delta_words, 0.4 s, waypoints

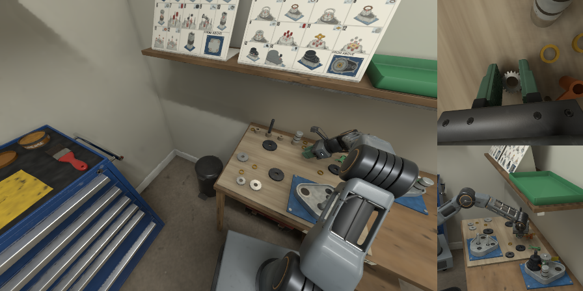R 460 572 498, -43 83 36, 63 0 78, 26. Base. Camera 1408, 0 72 69, 100 0 0

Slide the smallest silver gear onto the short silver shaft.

R left 2 up 18 near 7 cw 1 close 26 B500500500
